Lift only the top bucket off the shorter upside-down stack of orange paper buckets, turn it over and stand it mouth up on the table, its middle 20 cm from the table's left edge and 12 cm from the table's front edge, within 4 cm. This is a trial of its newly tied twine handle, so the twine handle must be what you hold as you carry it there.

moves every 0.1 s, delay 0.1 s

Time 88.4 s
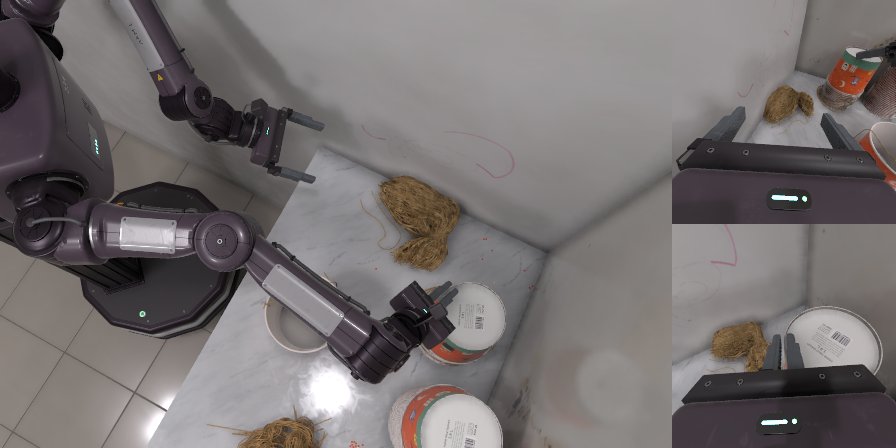C572 R556760304563553556564505423020e457707312 L491756372590541487487497401110e404666423

R499498501
R500493502500502499500
R502488502500506499500
R504488504499509500500
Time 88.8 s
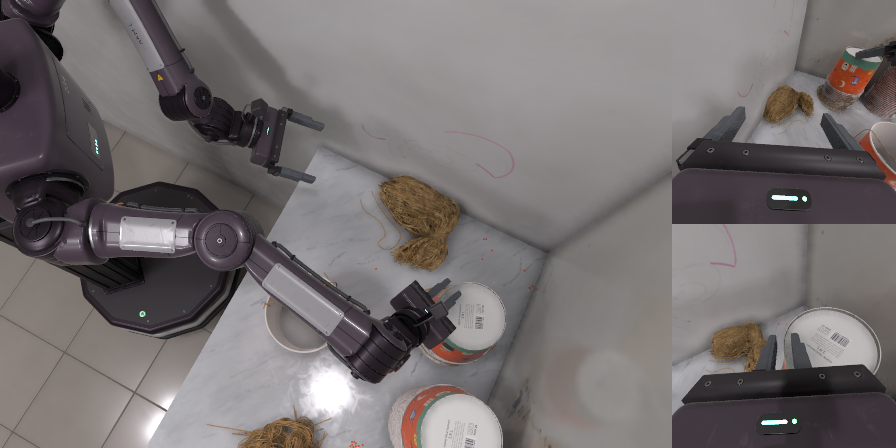C572 R557758304565553555562505422020e457704316 L491756372590541487487497401110e404666423

R505491505499512501503
R506495505500515501500
R507497504500517500500
R508499503499517501500
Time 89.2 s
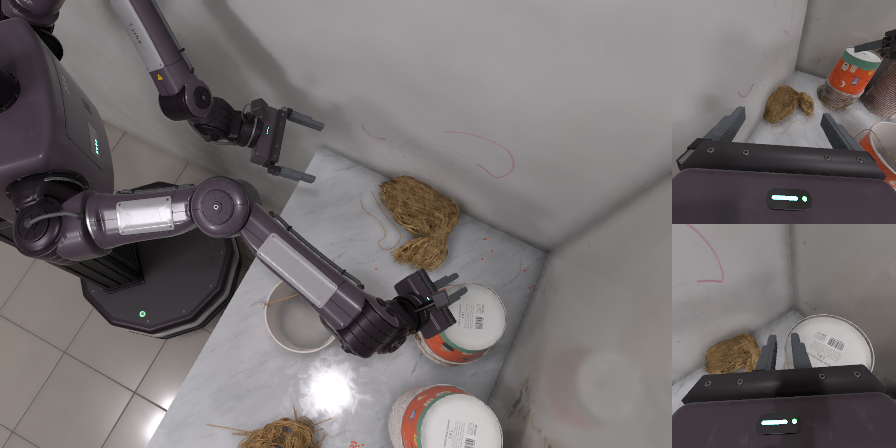C572 R560755305574554541545505411021e455700330 L491756373590541487487497401110e404666423

R508498503499517501500
R508498502499518501500
R508499502499518501500
R508499502500518500500
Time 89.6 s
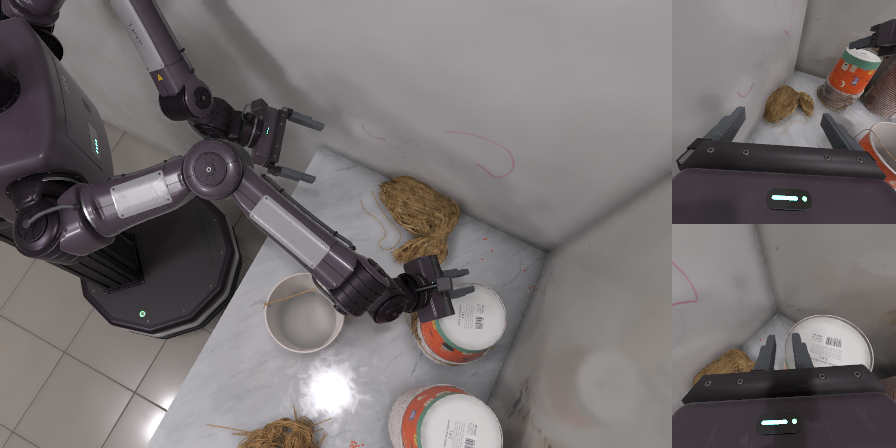C572 R564755306581555519519505402023e451697342 L491756372590541487487497401110e404666423

R508498500500518500500
R508499499500518501500
R508499499500518501500
R508499499499518501500
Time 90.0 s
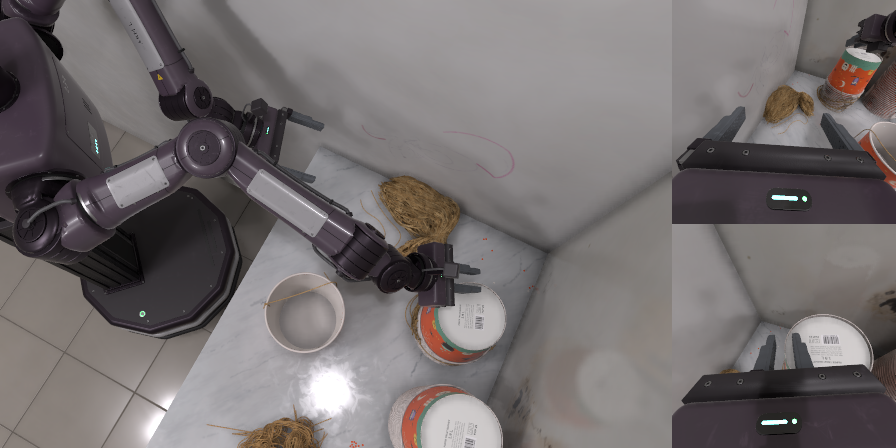C572 R569755306583556497492506400023e449697349 L491756372590541487487497401110e404666423

R507498498499518501500
R506499499500518501500
R505499498500517500500
R504499497500517500500
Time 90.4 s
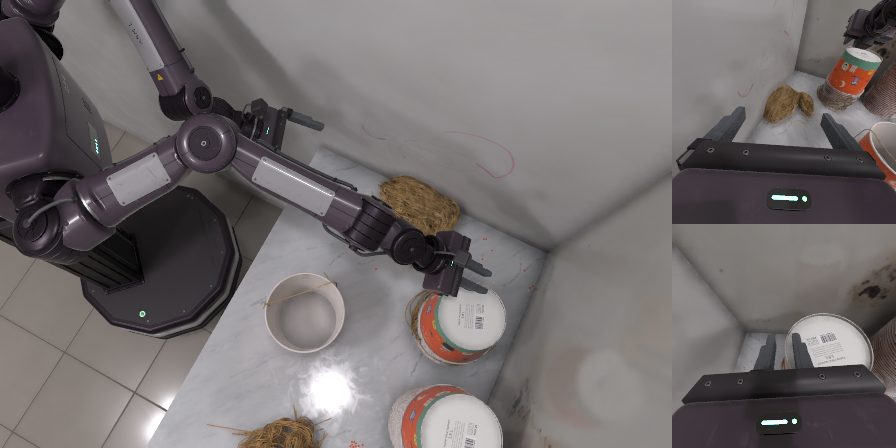C572 R573755305578558474465505407023e449700350 L491756372590541487487497401110e404666423

R504499497500516501500
R503499498500513501500
R501499499500511500500
R499498500
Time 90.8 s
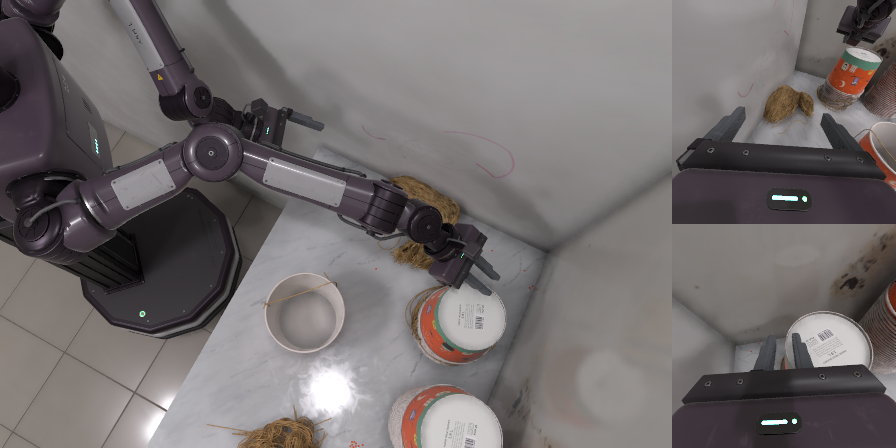C572 R575755304568558456443505418023e451703347 L491756372590541487487497401110e404666423

hold
R498498500500500500500
R498499501
hold
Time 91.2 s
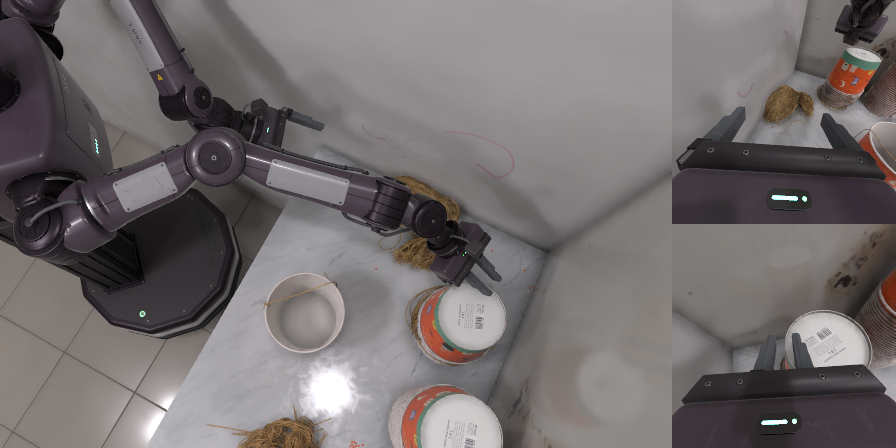C572 R575755304568558455442505419023e451703346 L491756372590541487487497401110e404666423

R501504499
R503508497
R501509497
R499506500
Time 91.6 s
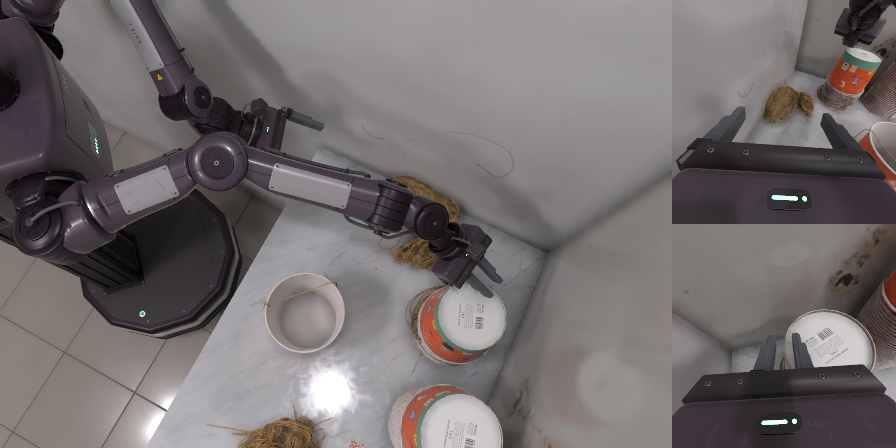C572 R576758303568559455442505419023e452706344 L491756372590541487487497401110e404666423

R498503501
R497501501
hold
hold
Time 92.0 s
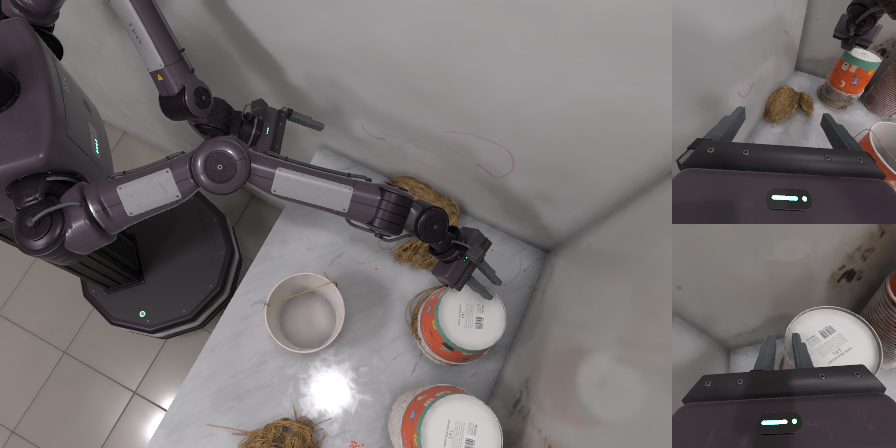C572 R576760303568558455442505419023e452706344 L491756372590541487487497401110e404666423

R498499500500500500477
hold
R498499501
hold
hold
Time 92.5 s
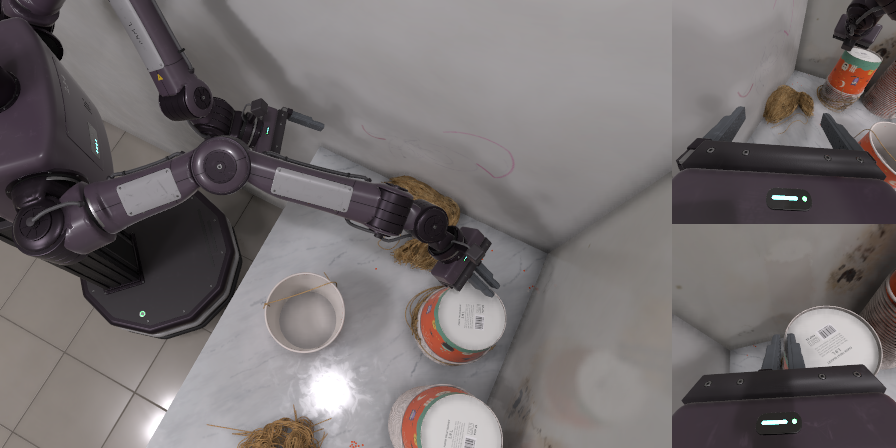C572 R576760303568558455442505419000e452706344 L491756372590541487487497401110e404666423

hold
hold
R498496500
R498494500
R498493501
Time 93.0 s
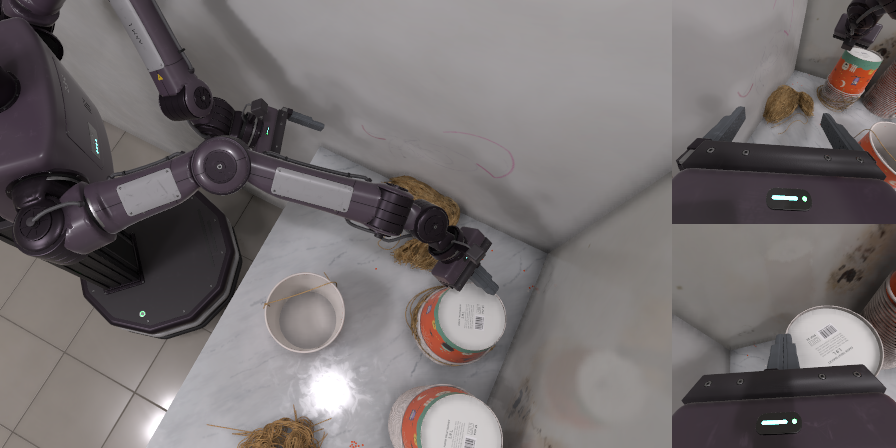C572 R577759303568558455442505419000e452706344 L491756372590541487487497401110e404666423

R497493501
R498494501
hold
hold
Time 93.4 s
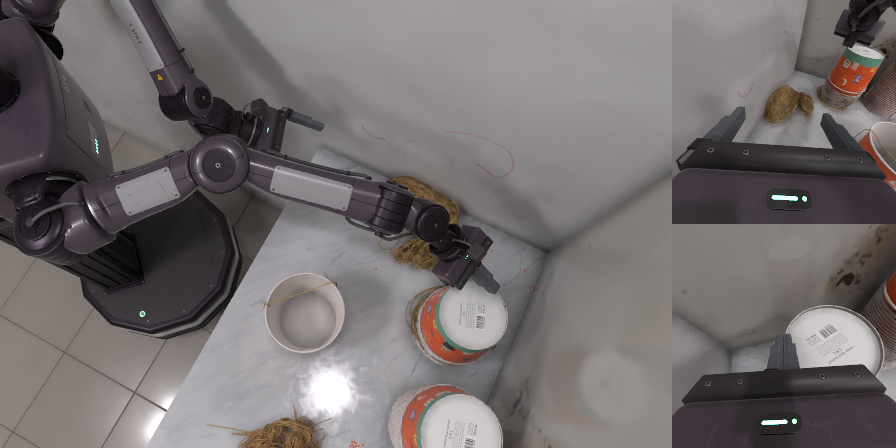C572 R577757303568558455442505419000e452705344 L491756372590541487487497401110e404666423

hold
R495499502500495500500
R493499504500490500500
R492499505500487500500
R491499505499485500500e497492504
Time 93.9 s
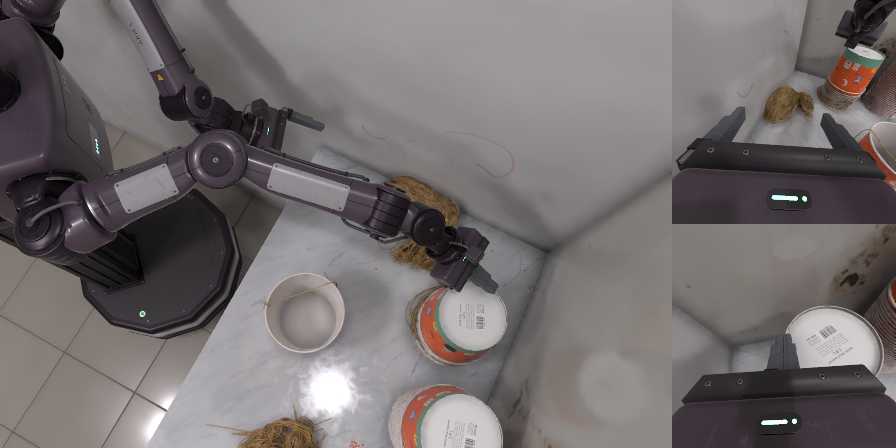C572 R575758304572559463451505413000e450703348 L491756372590541487487497401110e404666423

R491499505499485500500e497492502
R490498505500485500500e499494500
R490498504500485500500e501497498
R491498503500486500500
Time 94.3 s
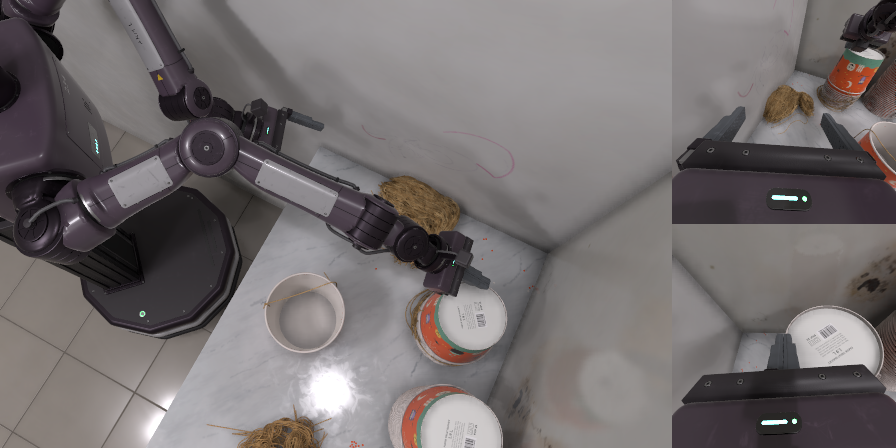C572 R571758306579558482475505403000e449699349 L491756372590541487487497401110e404666423

R492499503500488500500
R493499502500490500500
R495499501500494500500
hold
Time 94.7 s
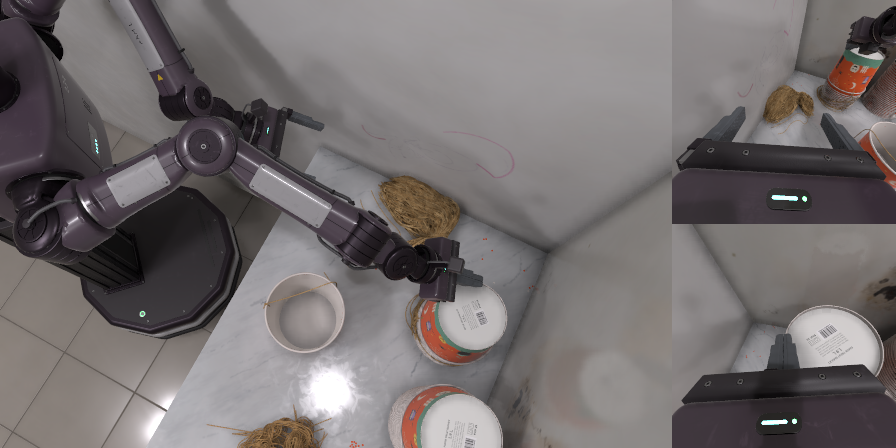C572 R569758306581558494489505401000e449698348 L491756372590541487487497401110e404666423

hold
hold
hold
R496498501500495500500
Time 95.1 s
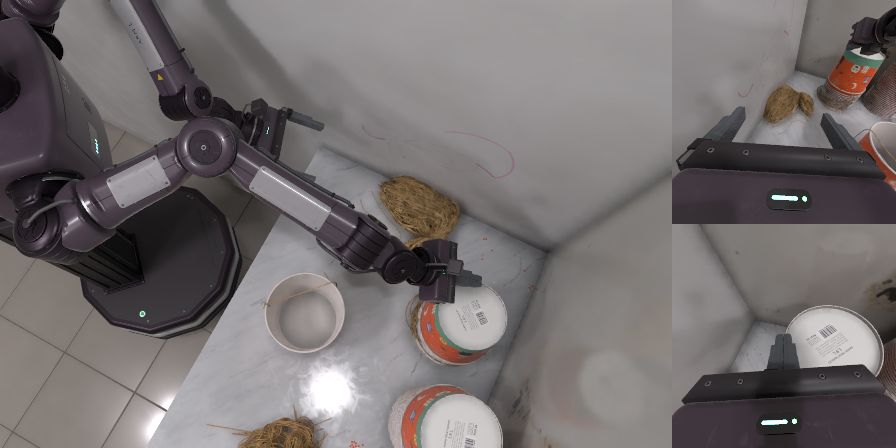C572 R569758306581558495490505401000e449698348 L491756372590541487487497401110e404666423

R493498501500490500500
R491498500500487500500
R490499501500485500500
R490499500499484500500
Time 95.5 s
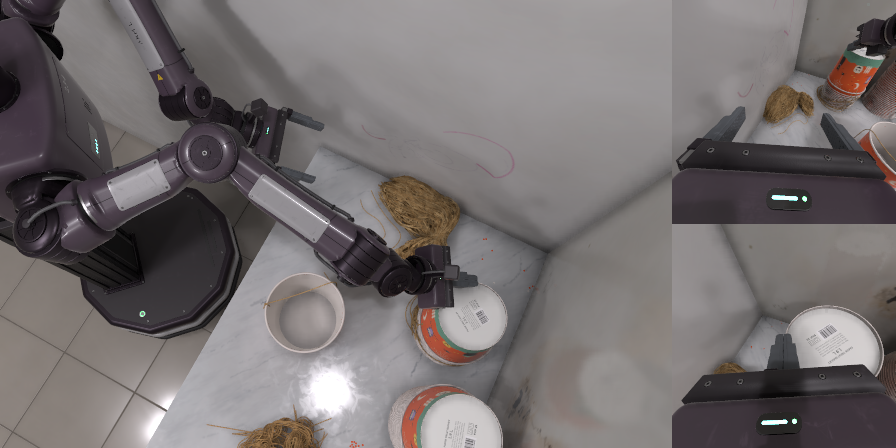C572 R566758306581558510509505401000e451697344 L491756372590541487487497401110e404666423

R490499500499484500500
R490499500500484500500
R490499499500484501500
R490499498500484501500
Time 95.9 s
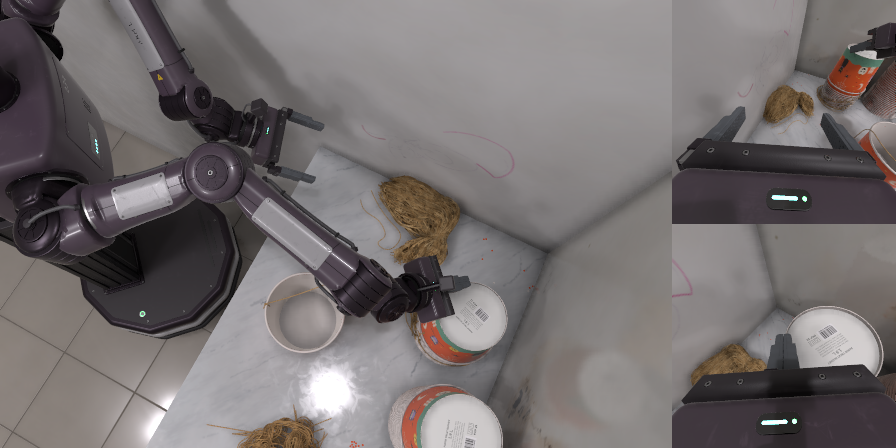C572 R562758306576559529533505406000e454699334 L491756372590541487487497401110e404666423

R490499498500484500500
R490499498500484500500
R490499497500484500500
R491499497500486500500
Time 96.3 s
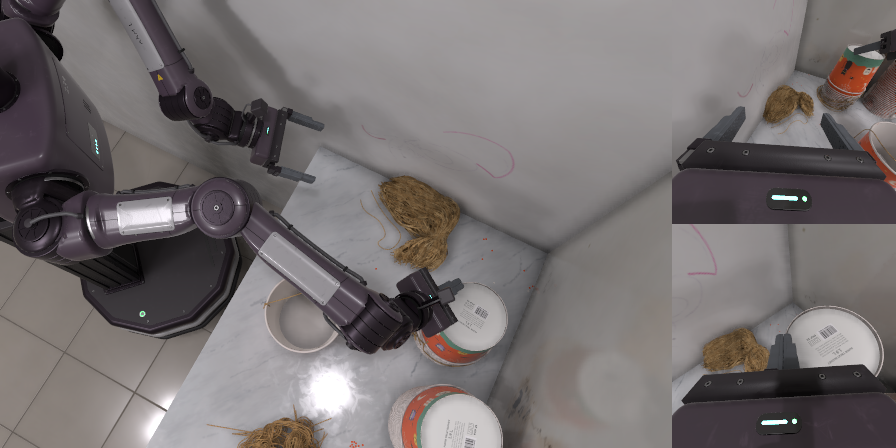C572 R558758305566559547555505416000e457703320 L491756372590541487487497401110e404666423

R493499497500488500500
R494499498500491499500
R494498499499493499500
R496498501
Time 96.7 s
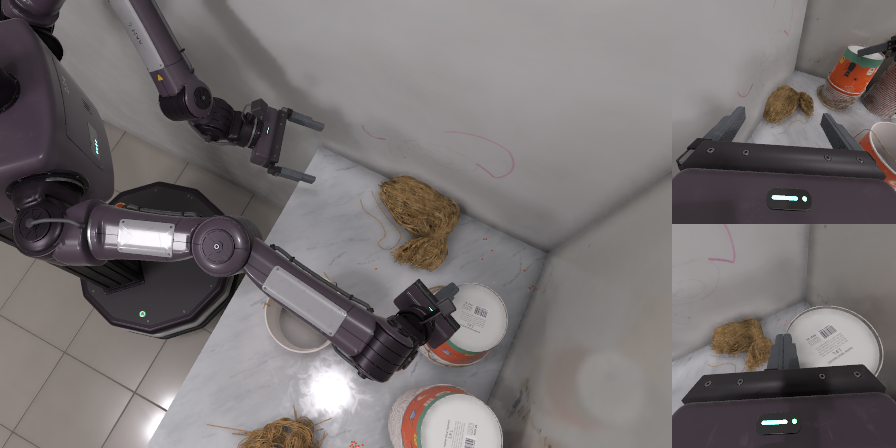C572 R556758303558559556567505426000e457706308 L491756372590541487487497401110e404666423

R497499500500499500500
R498499501
hold
hold
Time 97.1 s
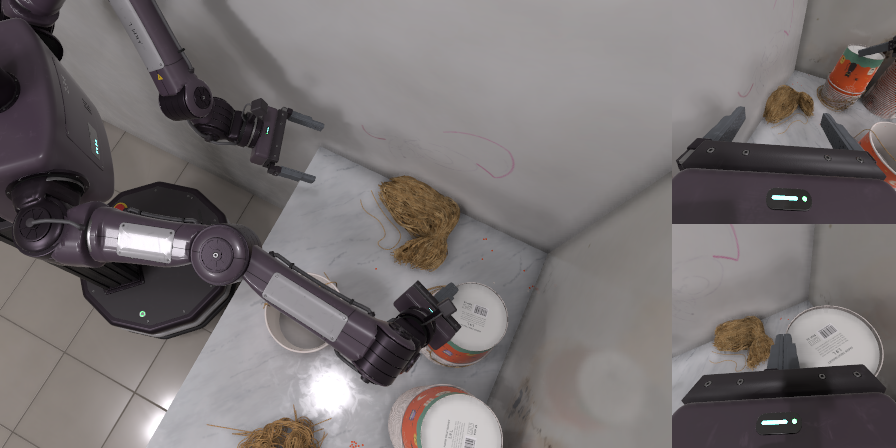C572 R556758303558559557567505426000e456706307 L491756372590541487487497401110e404666423

hold
hold
hold
hold
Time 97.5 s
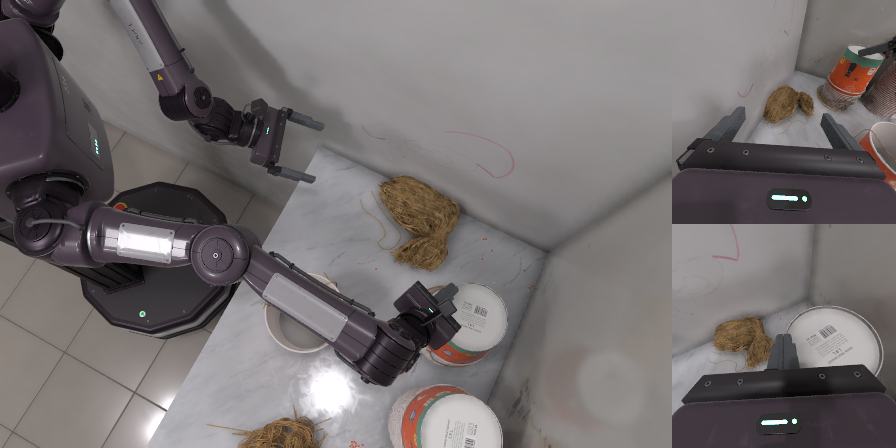C572 R556758303558559557567505426000e456706307 L491756372590541487487497401110e404666423

hold
hold
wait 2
R501497503500507499500
R504495505500513499500
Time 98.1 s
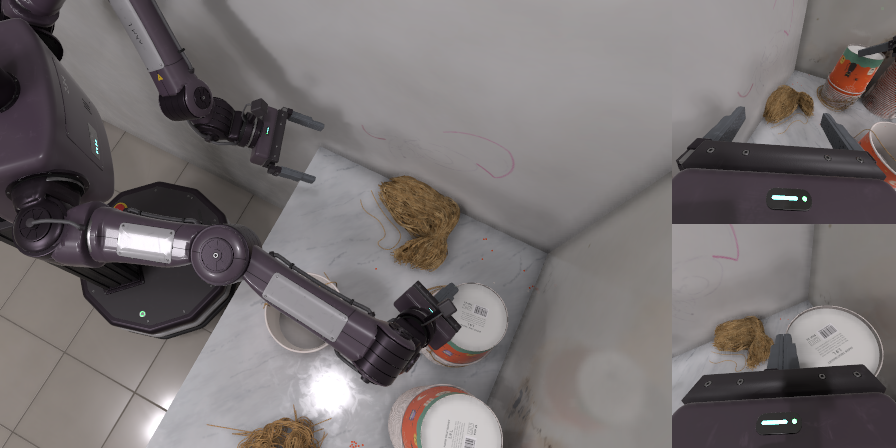C572 R557758303559559556566505425000e457705311 L491756372590541487487497401110e404666423

R505495508500514500500
R503496505500512500500
R499497501500503500500
R495498498499493500500
